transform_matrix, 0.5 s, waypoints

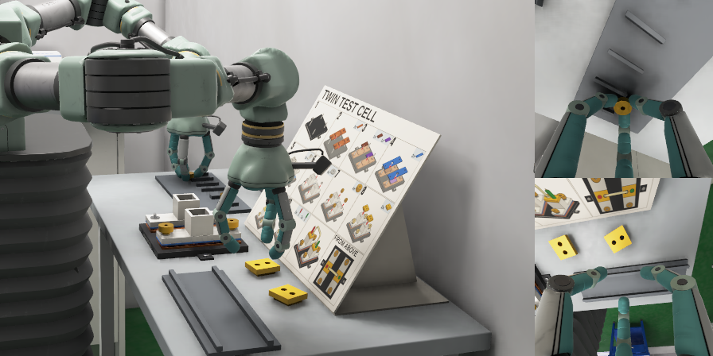R 411 -379 100, 0 0 -100, -61 -79 0, 55, tips 0 -35 146, 31 17 147, -31 18 147. L 472 283 24, -1 0 -100, -47 -88 0, 19, tips 0 17 146, 16 -10 146, -16 -8 146. Base. Camera 10 -1537 535, 32 91 -27, 95 -32 4
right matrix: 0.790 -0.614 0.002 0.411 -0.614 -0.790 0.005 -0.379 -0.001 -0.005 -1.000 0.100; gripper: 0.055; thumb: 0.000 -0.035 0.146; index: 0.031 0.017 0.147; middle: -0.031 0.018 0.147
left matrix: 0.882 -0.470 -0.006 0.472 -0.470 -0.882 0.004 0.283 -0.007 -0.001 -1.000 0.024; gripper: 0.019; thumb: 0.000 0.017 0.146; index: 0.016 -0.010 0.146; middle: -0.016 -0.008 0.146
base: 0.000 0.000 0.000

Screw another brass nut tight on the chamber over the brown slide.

right matrix: 0.790 -0.614 0.002 0.411 -0.614 -0.790 0.005 -0.380 -0.001 -0.005 -1.000 0.100; thumb: 0.000 -0.035 0.147; index: 0.030 0.017 0.147
left matrix: 0.882 -0.471 -0.006 0.471 -0.471 -0.882 0.004 0.281 -0.007 -0.001 -1.000 0.038; gripper: 0.004; thumb: 0.000 0.005 0.140; index: 0.000 0.000 0.137; middle: 0.001 0.000 0.137
